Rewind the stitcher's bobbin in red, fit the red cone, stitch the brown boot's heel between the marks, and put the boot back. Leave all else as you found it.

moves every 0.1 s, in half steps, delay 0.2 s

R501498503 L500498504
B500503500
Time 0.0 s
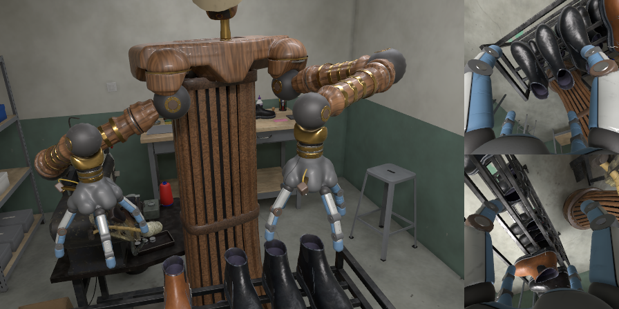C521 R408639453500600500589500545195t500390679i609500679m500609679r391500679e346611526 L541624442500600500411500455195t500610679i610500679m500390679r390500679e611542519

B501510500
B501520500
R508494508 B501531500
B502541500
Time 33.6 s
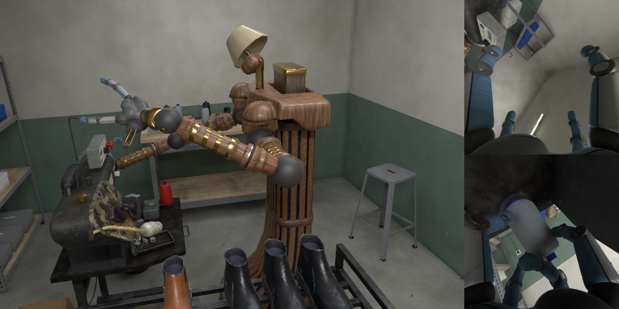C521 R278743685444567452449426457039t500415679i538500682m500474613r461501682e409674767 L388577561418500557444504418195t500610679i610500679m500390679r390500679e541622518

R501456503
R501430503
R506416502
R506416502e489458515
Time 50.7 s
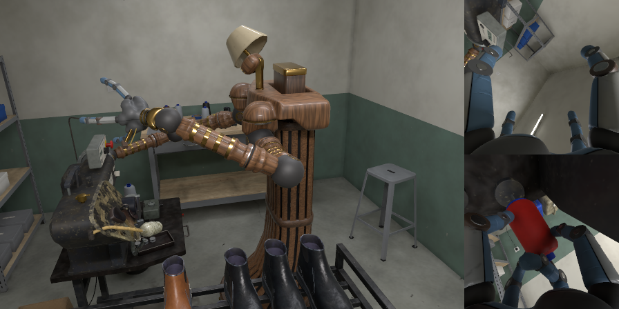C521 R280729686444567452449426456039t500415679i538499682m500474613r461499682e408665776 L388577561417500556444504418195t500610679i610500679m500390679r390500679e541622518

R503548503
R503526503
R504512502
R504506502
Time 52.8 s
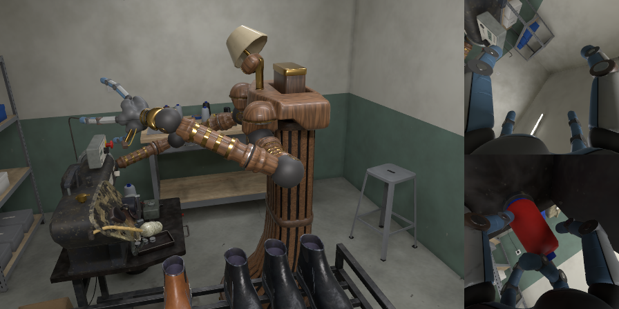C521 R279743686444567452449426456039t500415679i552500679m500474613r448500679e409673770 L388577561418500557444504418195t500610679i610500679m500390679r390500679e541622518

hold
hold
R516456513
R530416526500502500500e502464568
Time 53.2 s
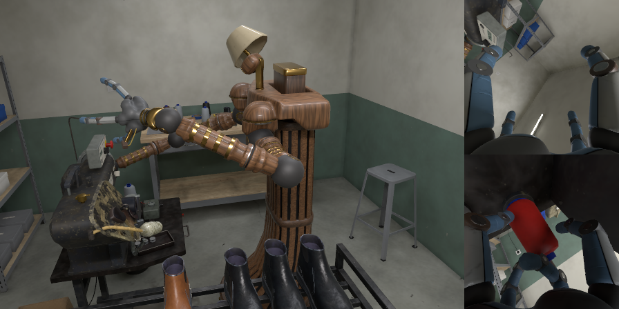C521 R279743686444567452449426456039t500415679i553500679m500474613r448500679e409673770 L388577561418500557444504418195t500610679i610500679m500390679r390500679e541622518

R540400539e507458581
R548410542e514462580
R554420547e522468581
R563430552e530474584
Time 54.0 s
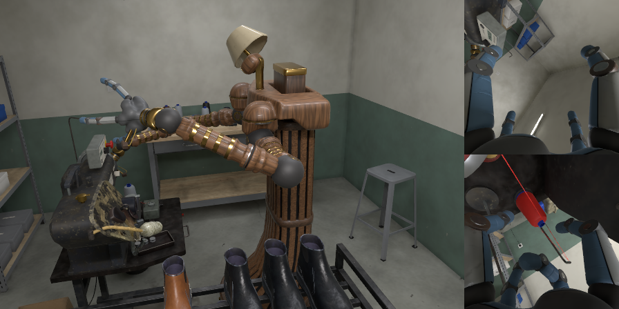C521 R299712702443567453449426457039t500415679i553500679m500474613r448500679e417661803 L388577561418500557443504418195t500610679i610500679m500390679r390500679e541622518

R567436556e543470568
R563442552e541474558
R540462534e527484535
hold
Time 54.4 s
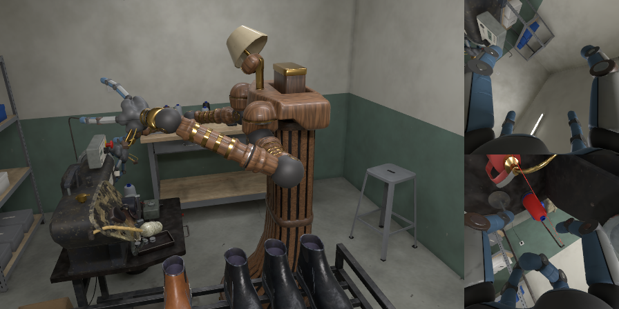C521 R313698714442567453449426457039t500415679i553500679m500474613r448500679e427655819 L388577561418500557443504418195t500610679i610500679m500390679r390500679e541622518

R502498501
hold
hold
hold
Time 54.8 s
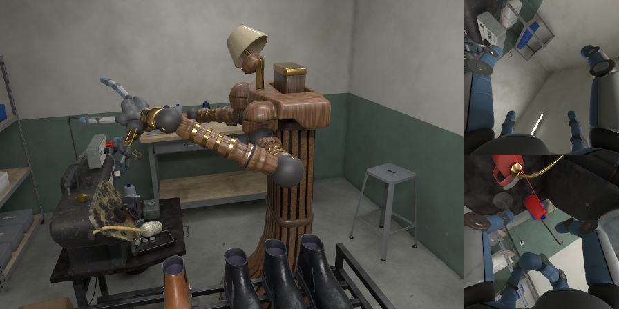C521 R317696717443567452449426457039t500415679i553500679m500474613r448500679e431653824 L388577561417500556444504418195t500610679i610500679m500390679r390500679e541622518

Ri493500502m500504513r507500502
Rm500505514
Ri493500502m500506514r507500502
Ri493500501m500507513r508500501
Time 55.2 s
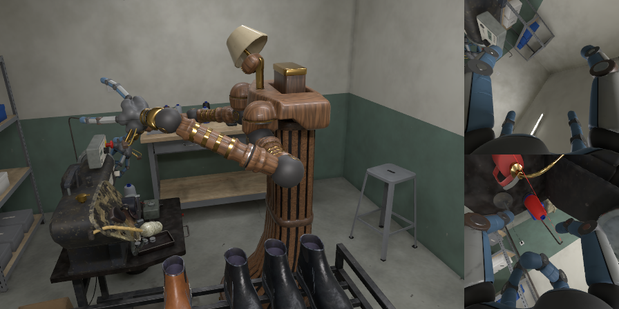C521 R317695717443567452449426457040t500415679i550500680m500475620r451500680e431653824 L389577561418500557444504418195t500610679i610500679m500390679r390500679e541622518

Ri492500501m500508513r509500500
Ri491500500m500508513r510500499
Ri489500499m500509513r511500499
Ri488500498m500510512r511500498
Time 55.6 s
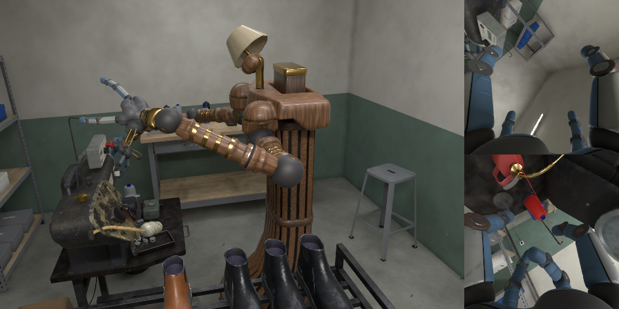C521 R317696717443567452449426457049t500415679i541500682m500484636r460500682e431653824 L388577561418500557444504418195t500610679i610500679m500390679r390500679e541622518

Ri488500497m500510512r510500498
Rm500511512
Rm500512511r504500499
Rm500512510
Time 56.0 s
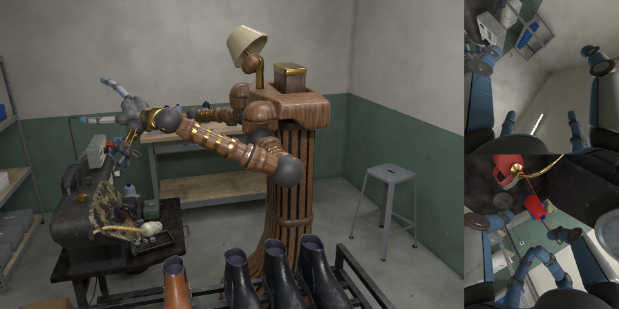C521 R317695717443567452449426457060t500415679i528500680m500495651r473500680e431653824 L388577561417500557444504418195t500610679i610500679m500390679r390500679e541622518

Rm500513510
Rm500514510
Rm500514509
Rm500515508
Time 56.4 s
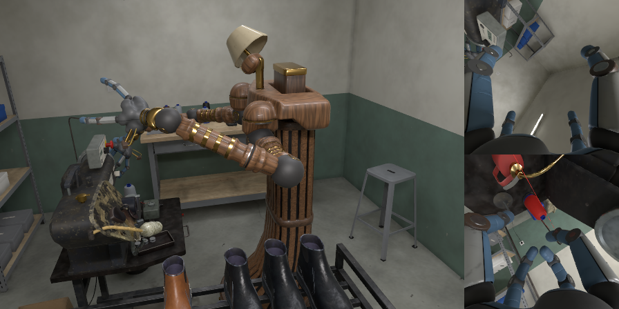C521 R317695717443567452449426457075t500415679i525500679m500510664r475500679e431653824 L388577561418500557444504418195t500610679i610500679m500390679r390500679e541622518

Rm500515508
Rm500515507
Rm500512505
hold
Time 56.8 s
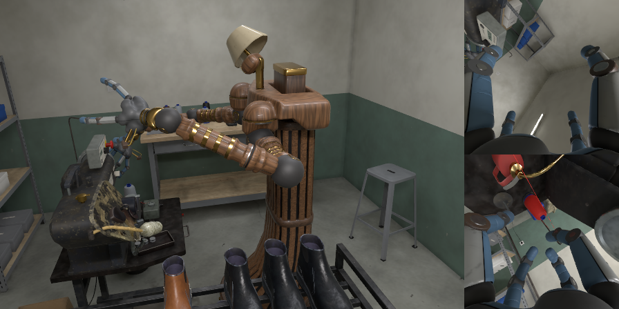C521 R317695717443567452449426457092t500415679i525500679m500528675r475500679e431653824 L388577561418500557444504418195t500610679i610500679m500390679r390500679e541622518

B497499498
B488494492
R503498503m500501501 B475488484
B462482477
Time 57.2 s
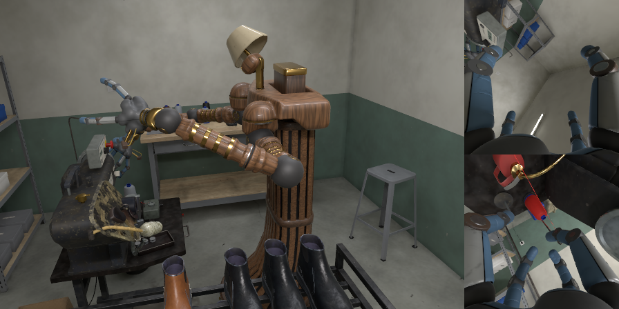C521 R317696718443567453449426457102t500415679i525500679m500537678r475500679e432653825 L388578562418500557443505418195t500610679i610500679m500390679r390500679e541622518

B452479472
B447476469
B446476468
B449477469
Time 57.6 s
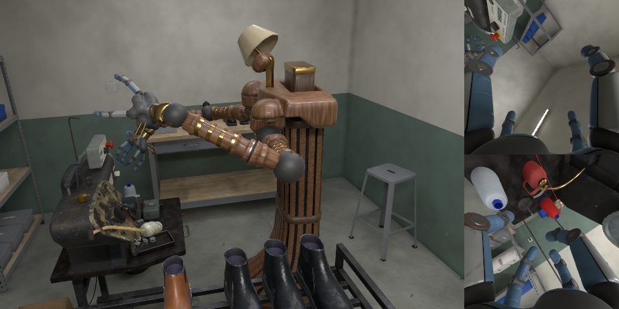C521 R337695745440567457446426461103t500415679i525500679m500538679r475500679e455653840 L396577584422500563437504422195t500610679i610500679m500390679r390500679e545622527

B455480472
B464484477
B476489484
B489495492
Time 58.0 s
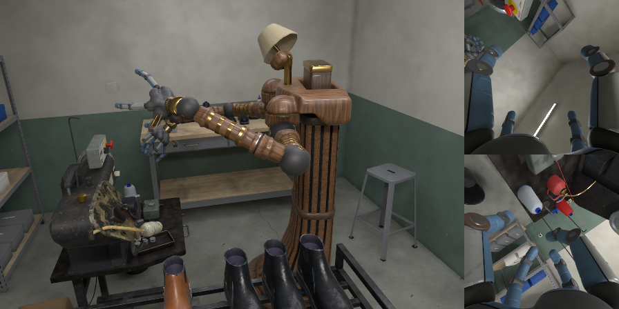C521 R363695775436567462443426466103t500415679i525500679m500538679r475500679e490653859 L408577609428500569431504428195t500610679i610500679m500390679r390500679e550622540

hold
hold
hold
hold
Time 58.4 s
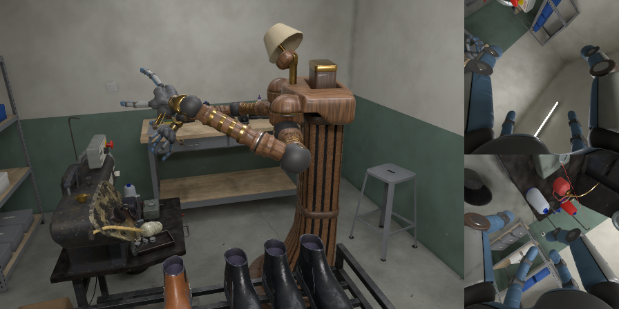C521 R368696781435567463442426467102t500415679i525500679m500538679r475500679e501653864 L409577614429500571429504429195t500610679i610500679m500390679r390500679e551622543

hold
hold
hold
hold
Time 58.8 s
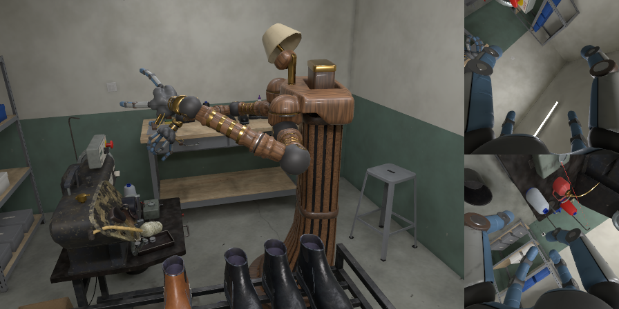C521 R368695781435567464442426467102t500415679i525500679m500538679r475500679e501653864 L410577614430500571429504430195t500610679i610500679m500390679r390500679e551622543

hold
Rt500512500
Rt500525501
Rt500509506
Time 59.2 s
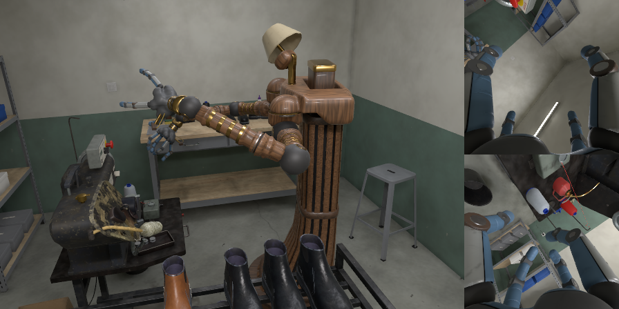C521 R368696780435567464442426467102t500416679i525500679m500538679r475500679e501653864 L409577614430500571429505430195t500610679i610500679m500390679r390500679e551622543

Rt500513504
Rt500523499
Rt500535492
Rt500532491
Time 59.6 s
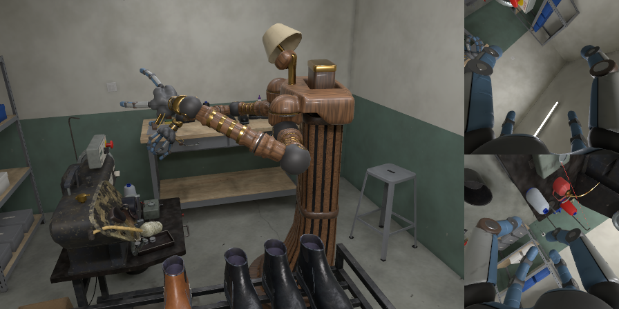C521 R368696781435567464442426467083t500435684i525500679m500538679r475500679e501653864 L410577614430500571429504430195t500610679i610500679m500390679r390500679e551622543

Rt500526491
Rt500522492
Rt500520492
Rt500519491
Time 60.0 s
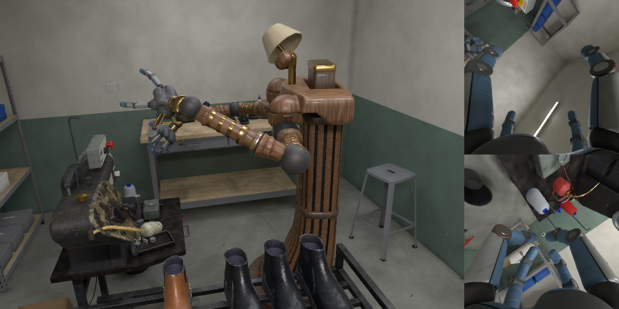C521 R368696781435567464442426467042t500476673i525500679m500538679r475500679e501653864 L409577614430500571429504430195t500610679i610500679m500390679r390500679e551622543

Rt500518490
R504498495t500518489
R511498459499500502500t500517488
R520500417498502504500t500516488
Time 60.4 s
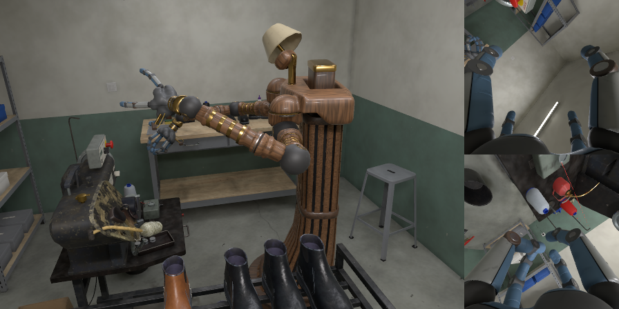C521 R368696780435567464442426467018t500500662i525500679m500538679r475500679e501653864 L409577614430500571429504430195t500610679i610500679m500390679r390500679e551622543

R524500397498504506500t500516481e465520466
R524498395t500517478e462518462
R525498398498502504500t500515480e461526458
R525500400496502505500t500509485e461530453
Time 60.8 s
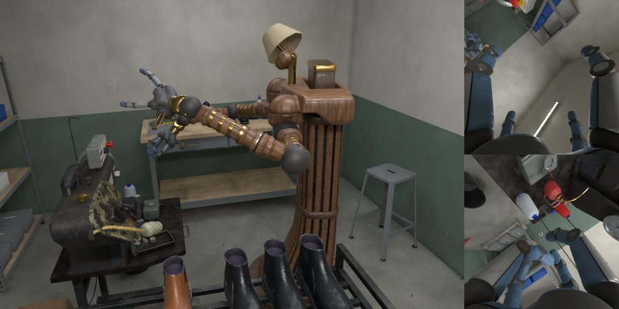C521 R371696763433565464443424469000t500522643i525500679m500538679r475500679e496656860 L409577614430500571429504430195t500610679i610500679m500390679r390500679e551622543

R523500399496502505500t500504490e460526451
R523500399498502506500t500501494e457526443
R525500400498502506500t500501496e456526438
R525498400498502504500e457524437
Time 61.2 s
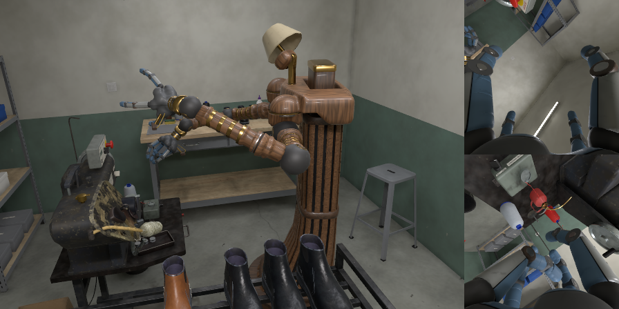C521 R376696740431562464445422471000t500534624i525500679m500538679r475500679e488661851 L409577614430500571429504430195t500610679i610500679m500390679r390500679e551622543

R525498398498502504500e458526430
R523498399498502506500t500500501e459524427
R523500399496502505500t500500501e461522423
R524500402496502505500e462518419
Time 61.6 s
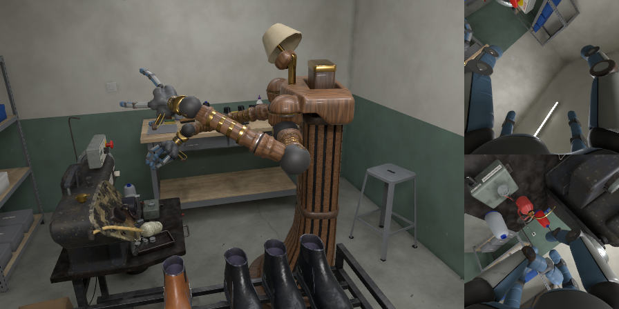C521 R380696717428560464447420473000t500534621i525500679m500538679r475500679e479667837 L409577614430500571429504430195t500610679i610500679m500390679r390500679e551622543

R524500406498504506500e466516421
R522498412498504506500e469514420
R521498418498506504500e472512421
R520496426498508504500e476508423
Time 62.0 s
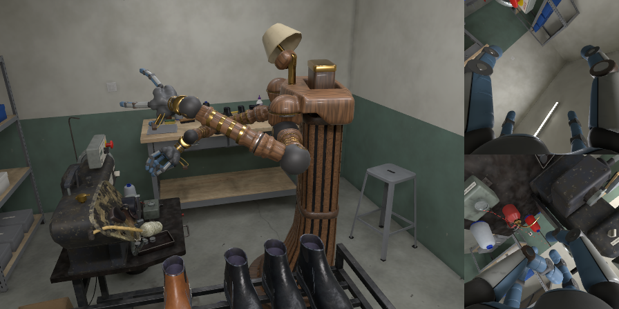C521 R384696696425557465449418476000t500535622i525500679m500538679r475500679e470670821 L409577614430500571429504430195t500610679i610500679m500390679r390500679e551622543

R520496432498508504500e479506426
R520496437498508504500e483506428
R519496439498508504500e485504427
R517496438498510504500e486502425
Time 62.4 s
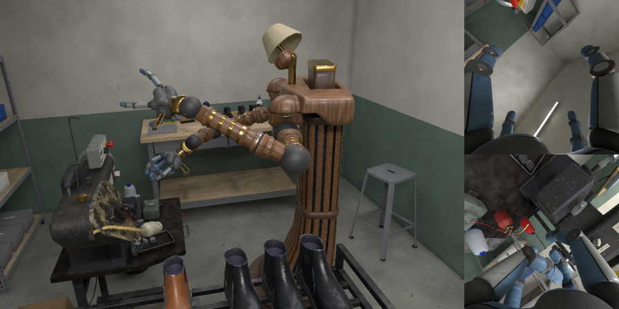C521 R388696679423555469449416479000t500534622i525500679m500538679r475500679e465672804 L409577614430500571429504430195t500610679i610500679m500390679r390500679e551622543

R517498438498510504500e488502419
R517498438498508504500e491500423
R519496439498508504500e494496422
R519496439498510504500e495494418
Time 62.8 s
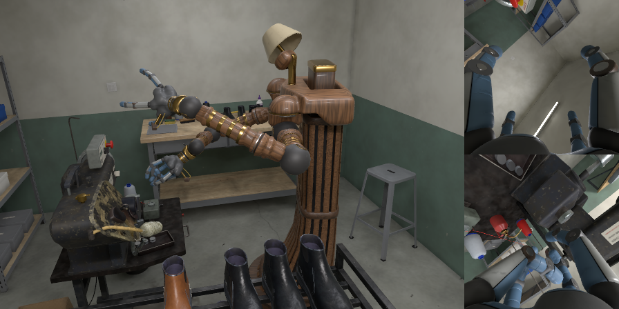C521 R391695665419553474450415484000t500535622i525500679m500538679r475500679e462673788 L409577614430500571429504430195t500610679i610500679m500390679r390500679e551622543

R520496437500510504500
R518496442500508504500
R512496466
hold
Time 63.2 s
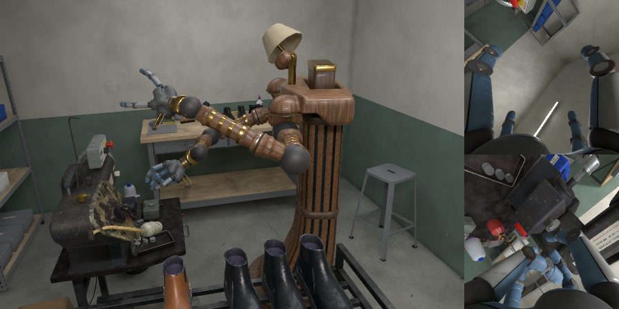C521 R394695651416551479451414487000t500534622i525500679m500538679r475500679e460672772 L409577614430500571429504430195t500610679i610500679m500390679r390500679e551622543

R501498503
R503498503
hold
hold
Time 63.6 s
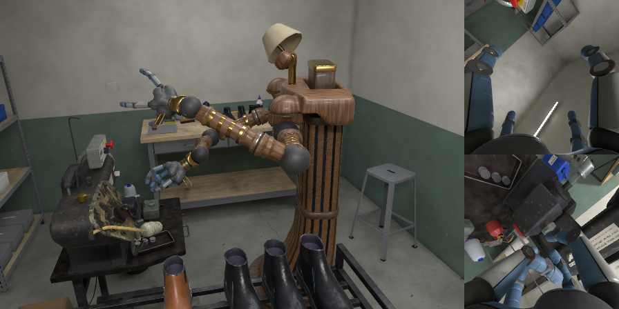C521 R395695648416550480451413488000t500535622i525500679m500538679r475500679e461672766 L409577614430500571429504430195t500610679i610500679m500390679r390500679e551621543

R502498501
hold
R498500499499500502500
R485520479497502507500
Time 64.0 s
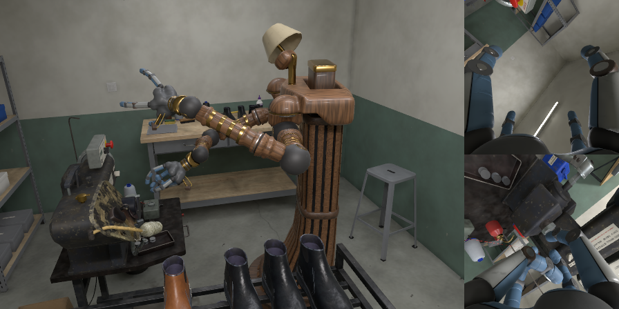C521 R395695648416550480451413488000t500534622i525500679m500538679r475500679e461672766 L410577614430500571429504430195t500610679i610500679m500390679r390500679e551622543

R473540456496506514500e513514449
R467550445495506517500e516514431
R465546449494506519500e519514434
R464528467
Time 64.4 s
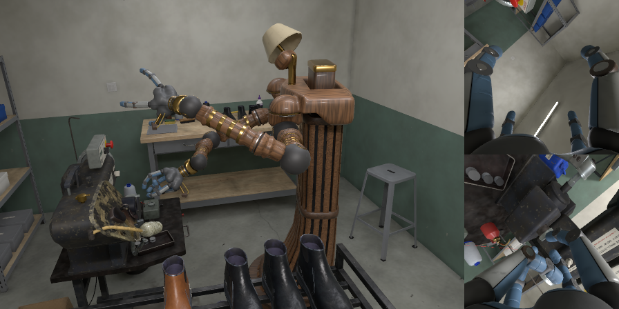C521 R390701642412544482457410491000t500535622i525500679m500538679r475500679e462674761 L409577614430500571429504430195t500610679i610500679m500390679r390500679e551621543

R465508485
R471496497
R482492501
R493484501
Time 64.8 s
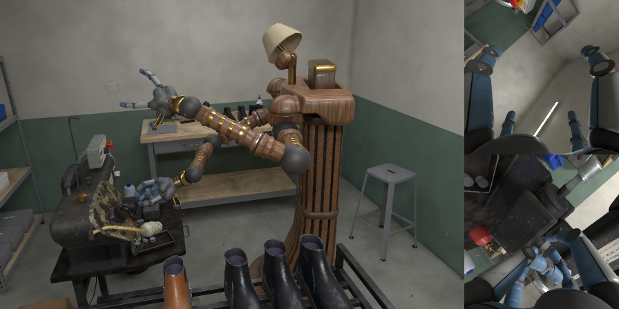C521 R381706635409538483463408493000t500534622i525500679m500538679r475500679e464675751 L409577614430500571429504430195t500610679i610500679m500390679r390500679e551621543

R500474500
R502464501500500500500r500502500
R497456501501500498500r500505500e492474494
R491454501r500506500e490468492
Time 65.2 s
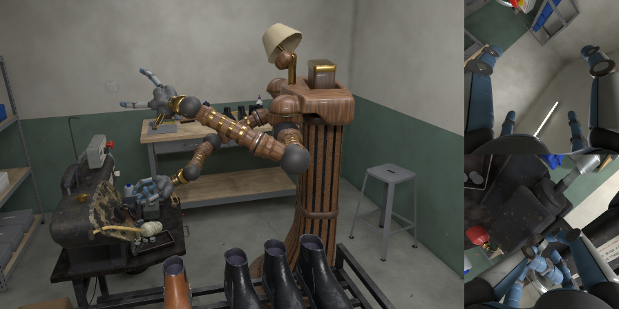C521 R380702635409538483462408493000t500535622i525500679m500538679r475498679e464673750 L409577614430500571429504430195t500610679i610500679m500390679r390500679e551621543

R485454500502500496500r500506500
R479456498
R476458496499500497500r499501500
R472466495499500497500r499496500
